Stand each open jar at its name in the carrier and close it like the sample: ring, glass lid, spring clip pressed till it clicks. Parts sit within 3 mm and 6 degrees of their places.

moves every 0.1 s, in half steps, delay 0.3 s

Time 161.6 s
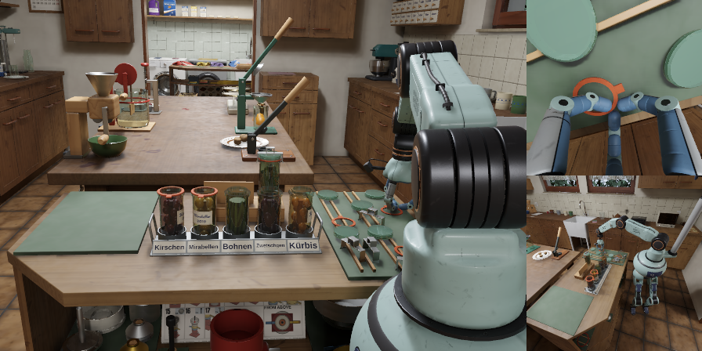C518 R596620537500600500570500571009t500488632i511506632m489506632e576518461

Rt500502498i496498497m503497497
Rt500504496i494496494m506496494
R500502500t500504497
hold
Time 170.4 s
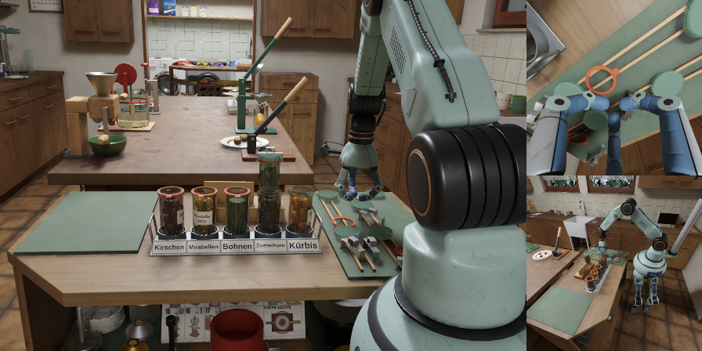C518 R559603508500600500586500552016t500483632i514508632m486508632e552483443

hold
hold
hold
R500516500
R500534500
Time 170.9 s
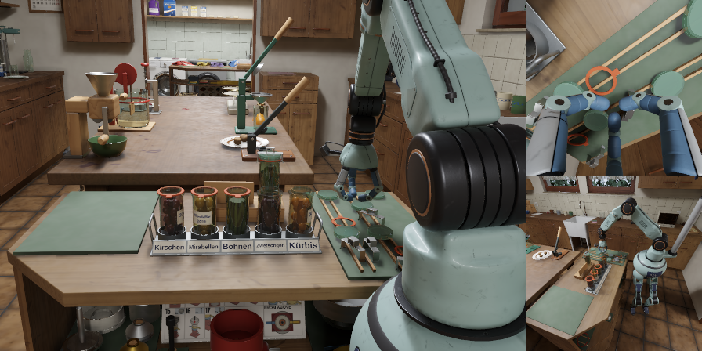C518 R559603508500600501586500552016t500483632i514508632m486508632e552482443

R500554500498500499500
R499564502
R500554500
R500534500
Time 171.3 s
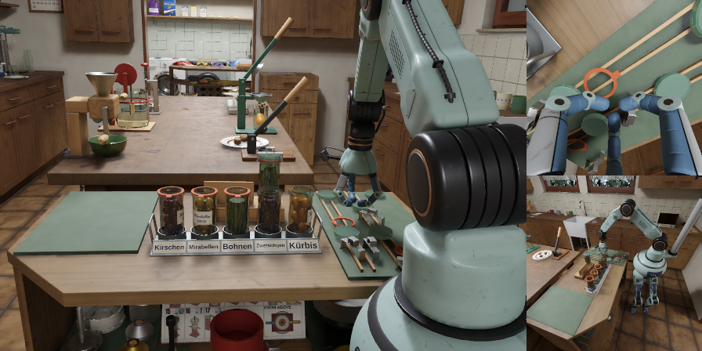C518 R559608508500600500586500552016t500483632i514508632m486508632e552484445

R501514498
hold
R500500500
Rt500505500i496498500m504498500
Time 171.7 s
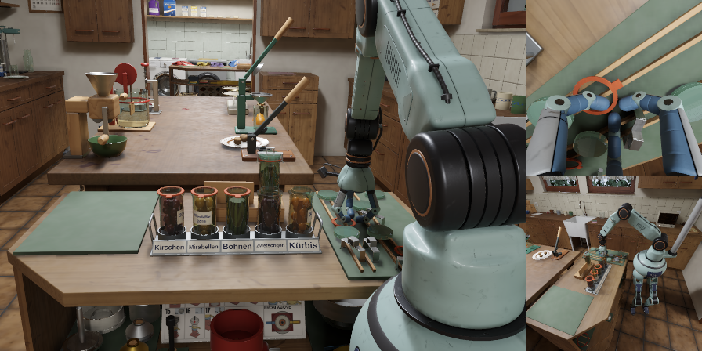C518 R559618508500600500586500552016t500483632i514508632m486508632e552491450

hold
Ri496498500m504498500
Rt500504500i496498500m504497500
Rt500504500i496498500m504497500
Rt500499500i498499500m502499500
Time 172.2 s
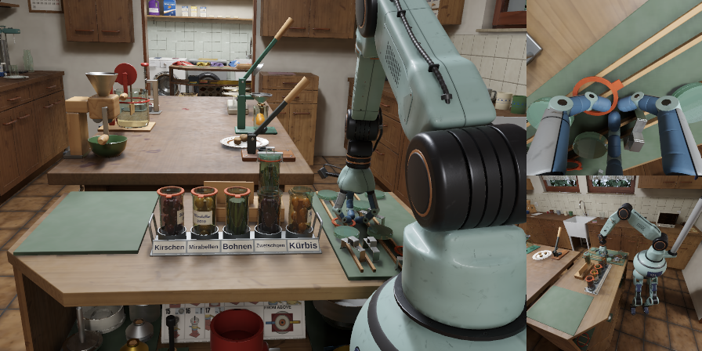C518 R559618508500600500586500552010t500487632i511507632m488507633e552491450

Rt500501498i498498497m503498497
Rt500504497i496496496m505497495
Rt500505497i496496496m505496495
hold
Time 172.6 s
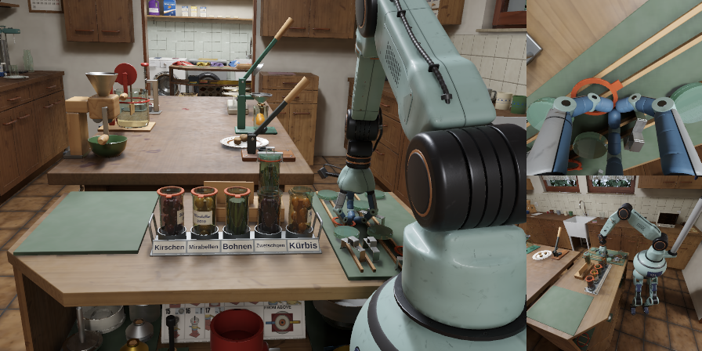C518 R559618508500600500586500552005t500489633i508506633m491506634e552491450

hold
R500492500
R500482500
R500462500
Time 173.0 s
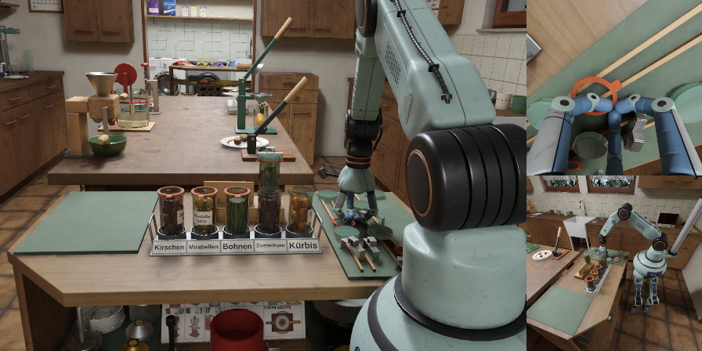C518 R559618508500600500586500552004t500489632i508505632m492505632e552491450

R500440500
R498412499
R495396496500492500500
R473396491497462501500
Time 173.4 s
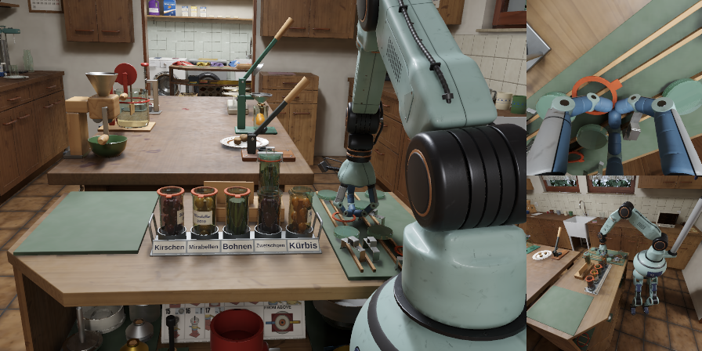C518 R559612508500600500586500552004t500489633i508505632m492505632e552488448

R448412485496428505500
R431436481498406506500t500505496i497495496m503495496
R425460479497400508500
R425476479497398508500
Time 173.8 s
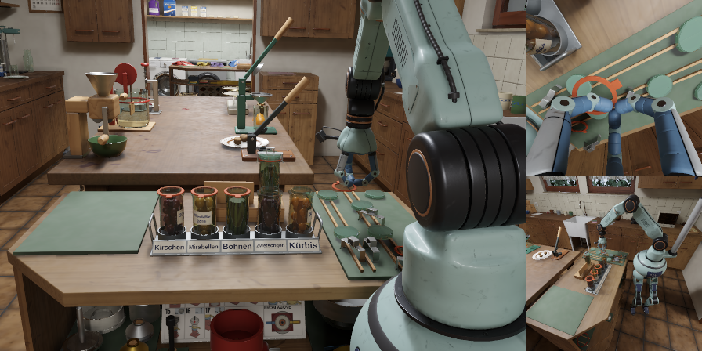C518 R555591507499600500574501567004t500489633i508505632m492505632e551477439

R424482481501396509500
R425488479502396511500i498495498m503495497
R425490479502396511500
R427494479504396512500
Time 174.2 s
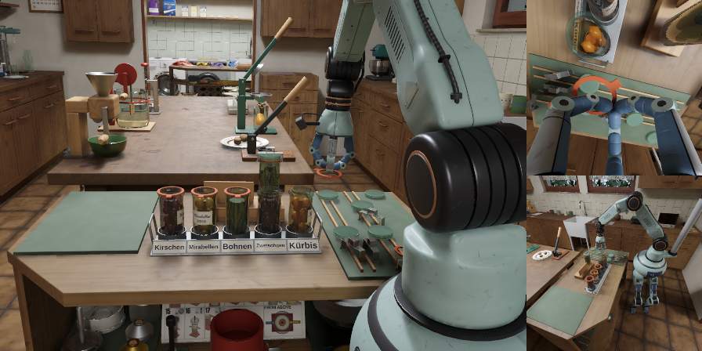C518 R539582502495600497509504600004t500488632i508505632m492505632e545472432

R425496479506396513500
R427496478508398513500
R425496479508396515500
R425496479509396516500
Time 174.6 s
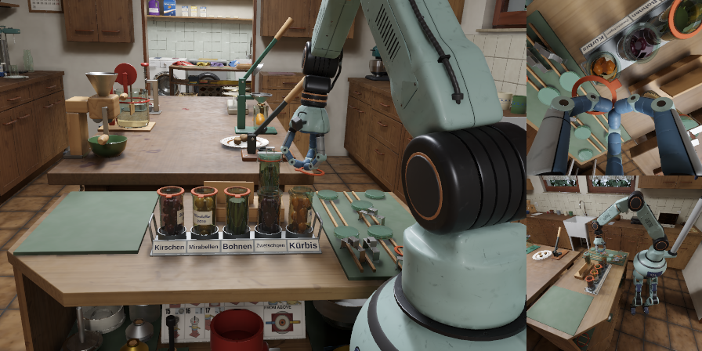C518 R523580498490599494436498577004t500488632i508505632m492505632e539471429

R427498478511400516500
R431498479514404515500
R435498480512410515500
R450498485509432511500
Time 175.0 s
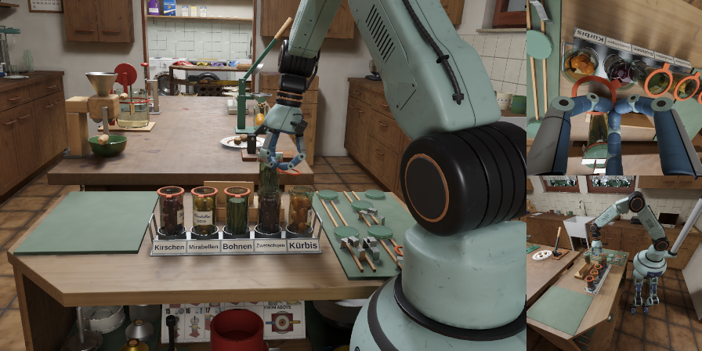C518 R509580494486599491403488519004t500488632i508505632m492505632e533472427

R469500492506456508500
R487500496503478505500t500506496i499495498m502495498
hold
hold
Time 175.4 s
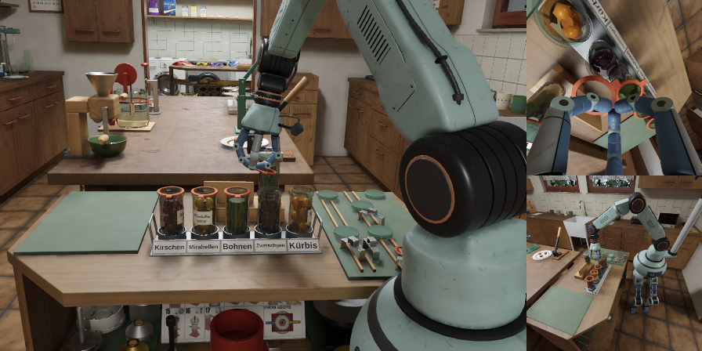C518 R494579489482598488414478454004t500488632i508505632m492505632e528473425

hold
hold
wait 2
R510506489499500504500
R522514474496500505500
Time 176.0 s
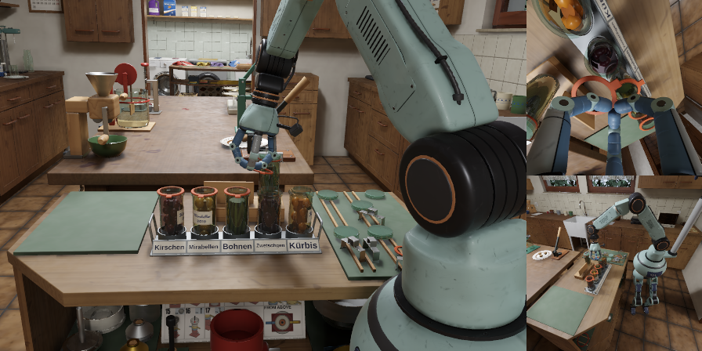C518 R493579489481597488417477448004t500488633i508505632m492505632e528473425

R531520464496498507500
R531526464496498507500
R521526475
R505520491
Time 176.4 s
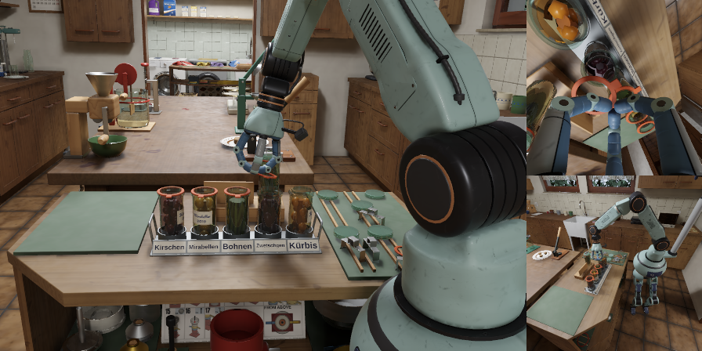C518 R496581485478597486418474449004t500488633i508505632m492505632e529472425

R497512497
R496506499
R497502497501500498500
R497502497502500494500
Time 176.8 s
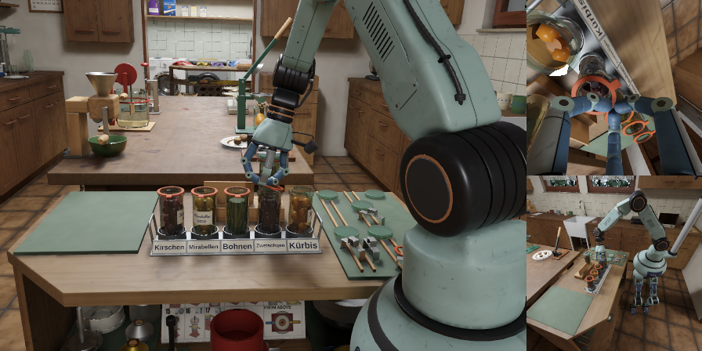C518 R500586481476596484419471449004t500488633i508505632m492505632e531471424

R494506498506500489500
R494510498509500486500
R495510496511500485500
R497506497508500488500t500505497i499497499m501496498
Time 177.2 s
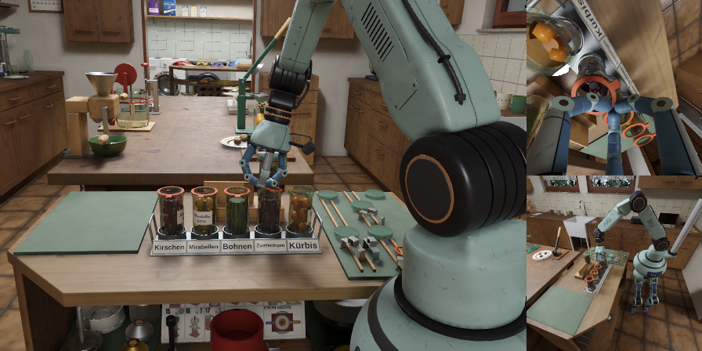C518 R499587480479597486418474448004t500488633i508505632m492505632e530471424

R497504497504500493500t500502499i500499499m500499499
R500502500t500499500i501501500m499501500
Rt500496500i503502500m497502500
R500500500t500495500i504502500m496502500
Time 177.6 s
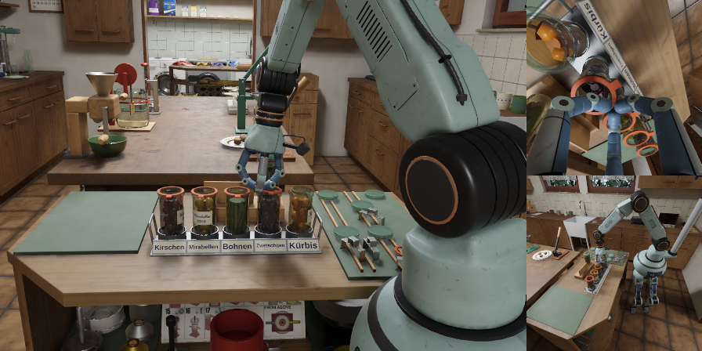C518 R498588480488599492417485447004t500488633i508505632m492505632e527471421

Rt500497500i505502500m495503500
Ri504502500
Rt500501500
hold
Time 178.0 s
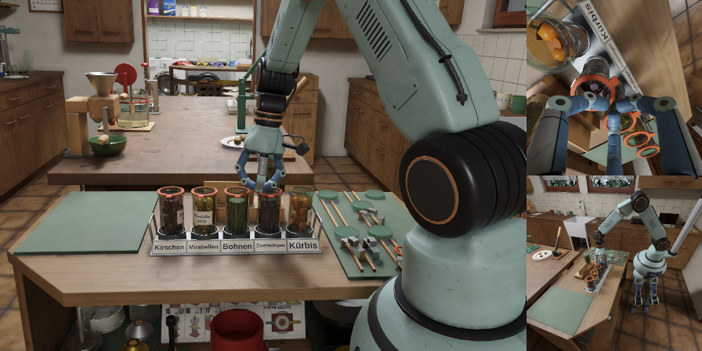C518 R498589480488599492417486447011t500484633i511506632m489506632e526471421

hold
R508488496500506500500
R522478493499518497500t500499500
R551476481496544494500
R580482470494572492500
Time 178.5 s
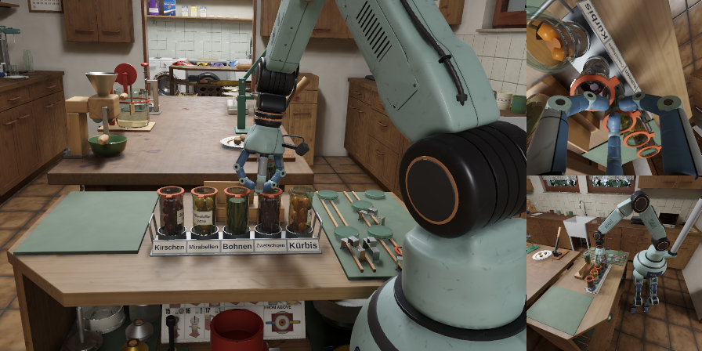C518 R498589480489599492417486447016t500484633i514508632m486508632e526471421

R601488463494588492500
R609496459493594489500
R613506464493598489500
R614514475495600490500
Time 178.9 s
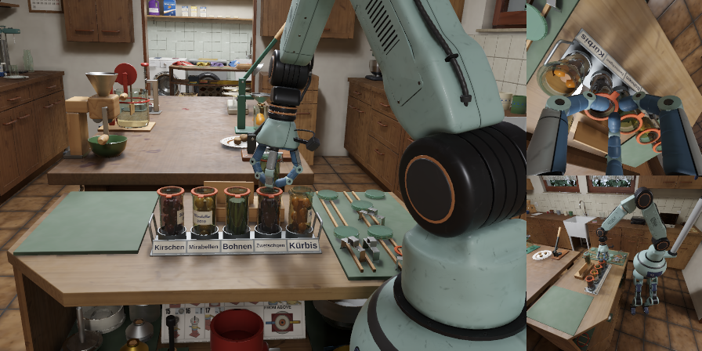C518 R509584476490599493404489476016t500483633i514508632m486508632e532465416

R613522485495598490500
R613528492497598490500
R614534499496598492500
R614538505498596493500
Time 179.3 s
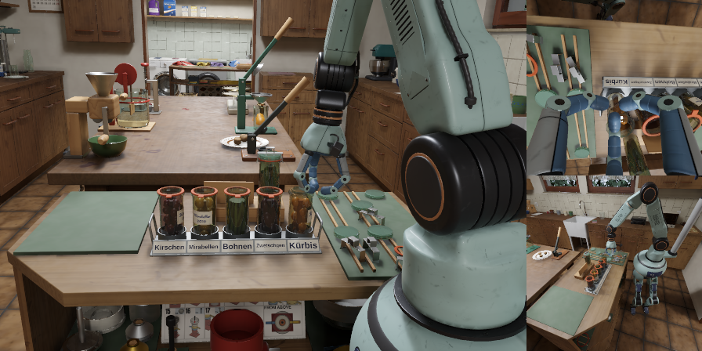C518 R533585469493600496412495547016t500483633i514508632m486508632e541460411

R611542510499592491500
R607544513501590492500
R604544518502586494500
R597542520502580494500
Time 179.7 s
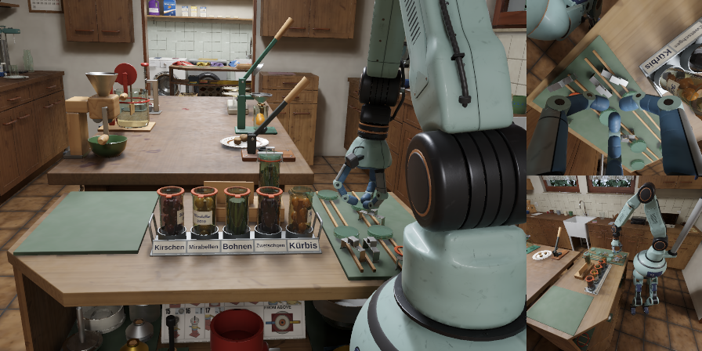C518 R557592468495600498465501594016t500483633i514508632m486508632e551461416

R571532514502560494500
R544522508501536496500
R521510505501518498500
hold
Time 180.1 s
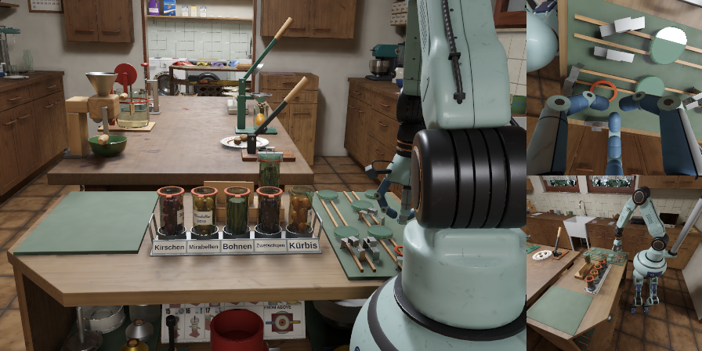C518 R579601471498600499528501596016t500483633i514508632m486508632e562466426

hold
hold
hold
hold
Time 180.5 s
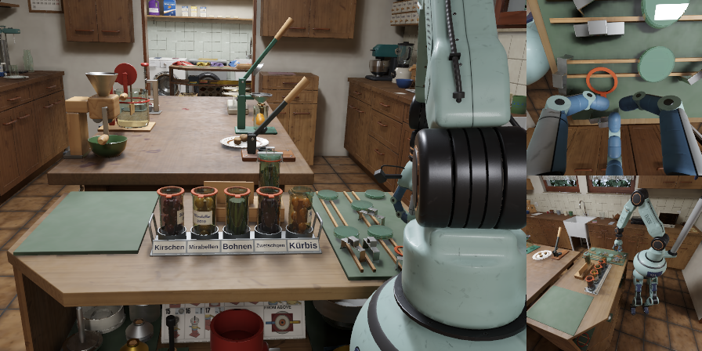C518 R585604472500600500544500590016t500483633i514508632m486508632e566468429

hold
R496502501501486503500
R492502499500468506500
R487502500501440511500
R483506501501416515500
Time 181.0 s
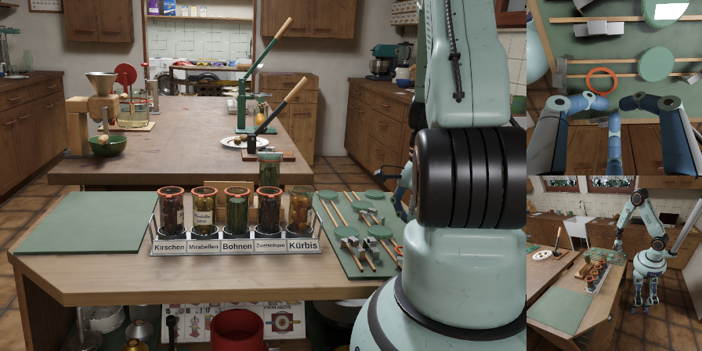C518 R585604472500600500543500590016t500483633i514508632m486508632e566468429

R478512501504404518500
R480522502509406518500
R487544500508436513500
R494564500504468508500
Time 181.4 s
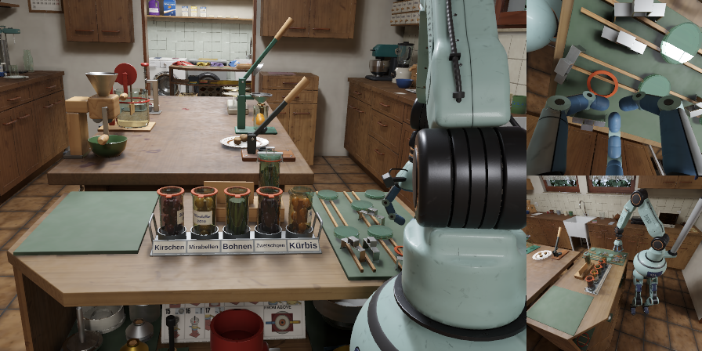C518 R581605472491600499495501600016t500483633i514508632m486508632e567469429

R497554501
R500534500t500505500i496498500m504497500
R501516498
Rt500505500i496498500m504497500
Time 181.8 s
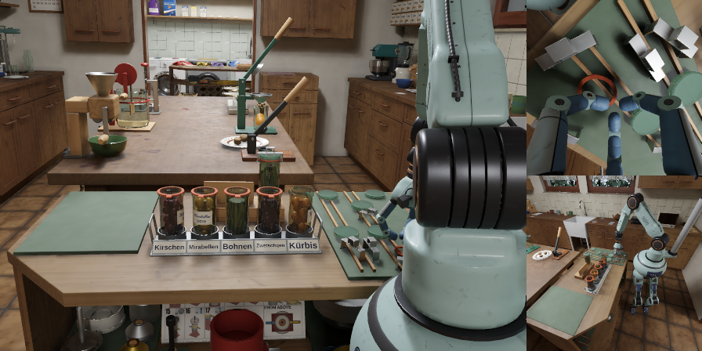C518 R579615472483598497456495590016t500483633i514508632m486508632e571475436

Rt500504501i496497500m504498500
Rt500503501i496497500m504498500
Rt500499500i499499499m502499499
Rt500501498i497498497m504497496
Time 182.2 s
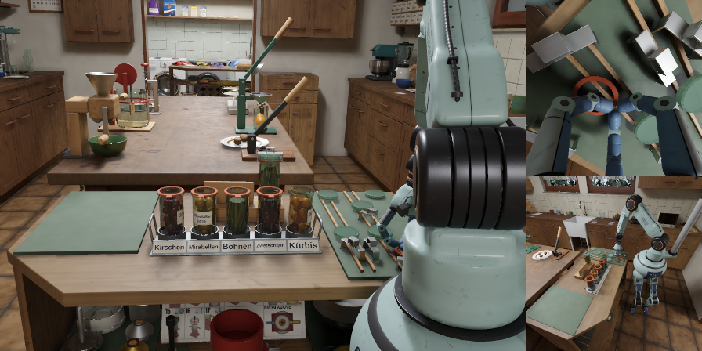C518 R579618472483598498456495590007t500489632i510506632m490506633e571478439

Rt500503497i495497495m507496494
hold
Rm506497496
hold
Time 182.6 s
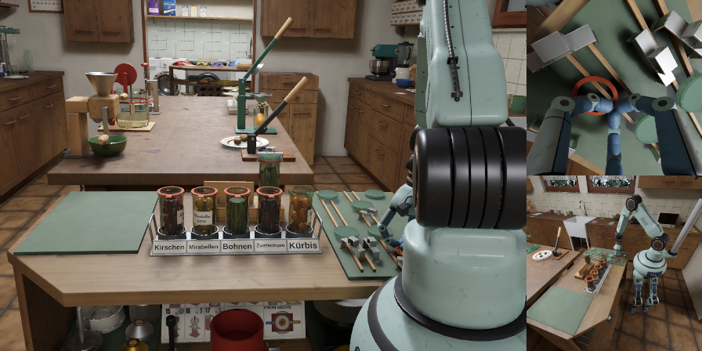C518 R579618473483598498456495590005t500489632i509505632m490505633e571478439

hold
R498492499
R496482501500502500500
R482466502499516496500
R466454506499534491500t500502499i499498499m502498498
R442444508498556487500
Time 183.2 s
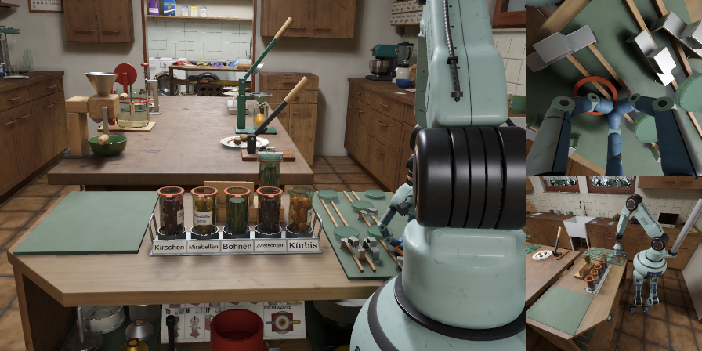C518 R579617472483598497456495590004t500489632i508505632m492505632e571478439

R427438511497572484500
R419436515499580483500m501497498
R420440513503582484500t500503498
R418440512507584485500m502497498
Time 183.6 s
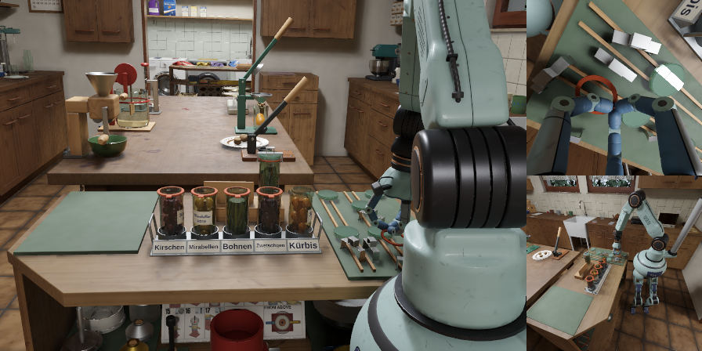C518 R570606474491600501486498599004t500489632i508505631m492505632e563471432

R418438512509584486500
R415438514511586487500
R418440512514584490500
R428448512516574491500
